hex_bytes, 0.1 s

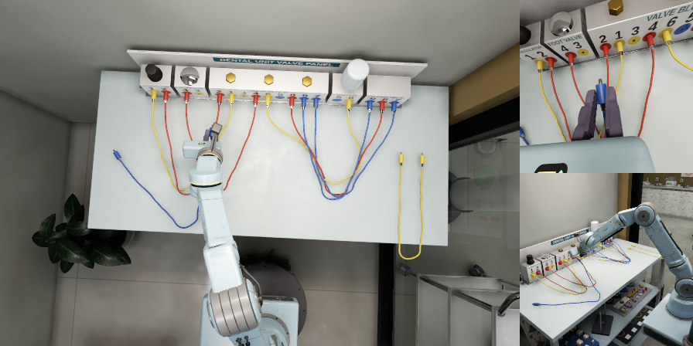R -135 1109 210, 2 64 77, 100 1 -3, 13. Base. Camera 1264, 0 100 9, 100 0 0

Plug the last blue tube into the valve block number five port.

84B921851800800800FE7800800800
